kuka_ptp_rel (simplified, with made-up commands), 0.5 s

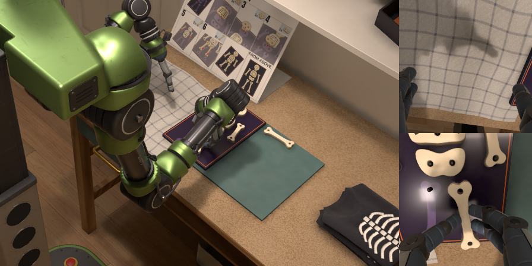R joints -4 10 98 41 -103 103, 515 -118 850, 0 0 -100, 5 -100 0, 8, tips 0 -13 145, 12 12 146, -12 13 146. L joints -1 15 103 42 -107 113, 540 139 913, -1 0 -100, 9 -100 0, 126, tips 0 75 145, 12 -74 147, -12 -74 147. Torso joints 627. Base. Camera -484 -903 2248, 53 43 -73, 69 -72 7

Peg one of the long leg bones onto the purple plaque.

R: PTP_REL {A1 -0.02, A2 -0.16, A3 -1.52, A4 -0.18, A5 0.96, A6 -1.40}
R: GRIP(0.0)
